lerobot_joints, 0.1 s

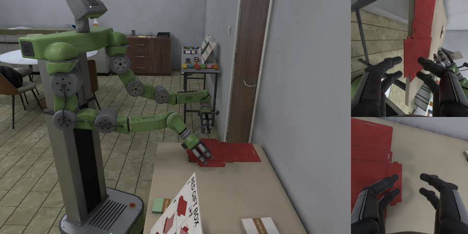R joints -28 -9 78 25 -2 -62 114, 655 39 65, 70 9 -71, 35 -91 24, 44, tips 18 -30 147, 18 30 147, -18 30 147, -18 -30 147. L joints 41 27 27 34 103 -132 126, 567 360 45, 32 -77 -56, 22 -51 83, 32, tips 18 24 147, 18 -24 146, -18 -24 146, -18 24 146. Torso joints 623. Base. Camera 892 -1010 773, -33 85 -42, 93 37 1
{"right_j1.pos": -28.4, "right_j2.pos": -8.9, "right_j3.pos": 78.3, "right_j4.pos": 24.8, "right_j5.pos": -2.3, "right_j6.pos": -61.6, "right_j7.pos": 114.2, "right_grip.pos": 35, "right_thumb_x.pos": 18.4, "right_thumb_y.pos": -30.2, "right_thumb_z.pos": 146.6, "right_index_x.pos": 18.4, "right_index_y.pos": 30.2, "right_index_z.pos": 146.5, "right_middle_x.pos": -18.4, "right_middle_y.pos": 30.4, "right_middle_z.pos": 147.1, "right_ring_x.pos": -18.4, "right_ring_y.pos": -30.3, "right_ring_z.pos": 146.7, "left_j1.pos": 41.2, "left_j2.pos": 27.2, "left_j3.pos": 27.4, "left_j4.pos": 33.8, "left_j5.pos": 102.6, "left_j6.pos": -131.9, "left_j7.pos": 126.3, "left_grip.pos": 25, "left_thumb_x.pos": 18.4, "left_thumb_y.pos": 24.1, "left_thumb_z.pos": 146.5, "left_index_x.pos": 18.4, "left_index_y.pos": -23.9, "left_index_z.pos": 146.4, "left_middle_x.pos": -18.4, "left_middle_y.pos": -23.9, "left_middle_z.pos": 146.4, "left_ring_x.pos": -18.4, "left_ring_y.pos": 23.9, "left_ring_z.pos": 146.4, "t1.pos": 623.4, "forward.pos": 0.0, "left.pos": 0.0, "turn_left.pos": 0.0}

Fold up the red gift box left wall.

{"right_j1.pos": -28.3, "right_j2.pos": -8.8, "right_j3.pos": 77.9, "right_j4.pos": 24.8, "right_j5.pos": -2.6, "right_j6.pos": -61.3, "right_j7.pos": 114.3, "right_grip.pos": 36, "right_thumb_x.pos": 18.4, "right_thumb_y.pos": -30.4, "right_thumb_z.pos": 146.6, "right_index_x.pos": 18.4, "right_index_y.pos": 30.5, "right_index_z.pos": 146.9, "right_middle_x.pos": -18.4, "right_middle_y.pos": 30.5, "right_middle_z.pos": 147.0, "right_ring_x.pos": -18.4, "right_ring_y.pos": -30.5, "right_ring_z.pos": 146.4, "left_j1.pos": 40.9, "left_j2.pos": 27.0, "left_j3.pos": 27.1, "left_j4.pos": 34.0, "left_j5.pos": 102.1, "left_j6.pos": -131.3, "left_j7.pos": 125.8, "left_grip.pos": 26, "left_thumb_x.pos": 18.4, "left_thumb_y.pos": 23.7, "left_thumb_z.pos": 145.8, "left_index_x.pos": 18.4, "left_index_y.pos": -24.5, "left_index_z.pos": 146.7, "left_middle_x.pos": -18.4, "left_middle_y.pos": -24.5, "left_middle_z.pos": 146.7, "left_ring_x.pos": -18.4, "left_ring_y.pos": 23.5, "left_ring_z.pos": 146.7, "t1.pos": 623.3, "forward.pos": 0.0, "left.pos": 0.1, "turn_left.pos": 0.0}
